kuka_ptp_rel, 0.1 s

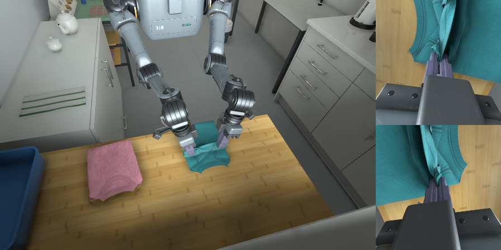R joints 47 -14 0 65 13 -103 -93, 674 -86 939, 14 24 -96, 99 -1 14, 5. L joints 48 -18 1 62 -2 -101 -78, 673 39 939, 13 -24 -96, -99 0 -14, 6. Torso joints 388. Base. Camera 1063 -230 1600, -60 20 -77, 28 96 3

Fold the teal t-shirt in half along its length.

R: PTP_REL {A1 0.29, A2 -0.08, A3 0.12, A4 -0.64, A5 -0.03, A6 0.39, A7 0.02}
R: GRIP(0.0)
L: PTP_REL {A1 0.53, A2 0.04, A3 0.16, A4 -0.87, A5 0.00, A6 0.38, A7 -0.02}
L: GRIP(6.0)
